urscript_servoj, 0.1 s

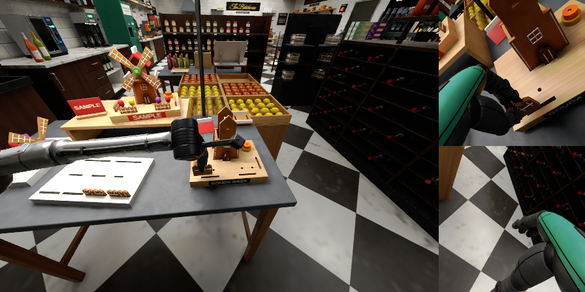R joints 85 135 -45 132 96 -80 43, 279 -488 294, 1 0 -100, 78 -62 1, 96, tips 15 -12 123, 21 106 124, 4 106 125, -13 107 122, -28 104 102. L joints 96 34 -89 117 48 -86 85, 493 19 98, 3 -1 -100, -100 -1 -3, 2, tips 15 -36 124, 24 -54 125, 6 -53 125, -10 -43 56, -22 -42 51. Torso joints 211. Base. Head -4 30. Camera 163 -7 451, 77 -7 -63, -8 -100 1
servoj([1.4865, 2.3532, -0.7807, 2.3050, 1.6831, -1.4006, 0.7530]) # right
rq_move(0) # right
set_thumb([0.015, -0.012, 0.123]) # right
set_index([0.021, 0.106, 0.124]) # right
set_middle([0.004, 0.106, 0.125]) # right
set_ring([-0.013, 0.107, 0.122]) # right
set_little([-0.028, 0.104, 0.102]) # right
servoj([1.6759, 0.5854, -1.5607, 2.0460, 0.8412, -1.5021, 1.4904]) # left
rq_move(249) # left
set_thumb([0.015, -0.036, 0.124]) # left
set_index([0.024, -0.054, 0.125]) # left
set_middle([0.006, -0.053, 0.125]) # left
set_ring([-0.010, -0.043, 0.056]) # left
set_little([-0.022, -0.042, 0.051]) # left
set_torso([0.211])
set_base([0.000, 0.000, 0.0000])
set_head([-0.0778, 0.5173])

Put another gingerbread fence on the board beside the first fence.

servoj([1.4866, 2.3524, -0.7760, 2.3032, 1.6865, -1.4038, 0.7525]) # right
servoj([1.6648, 0.5119, -1.5788, 1.9838, 0.8158, -1.4950, 1.5126]) # left
rq_move(255) # left
set_thumb([0.016, -0.047, 0.121]) # left
set_index([0.022, -0.048, 0.123]) # left
set_middle([0.006, -0.048, 0.123]) # left
set_little([-0.021, -0.042, 0.051]) # left
set_torso([0.210])
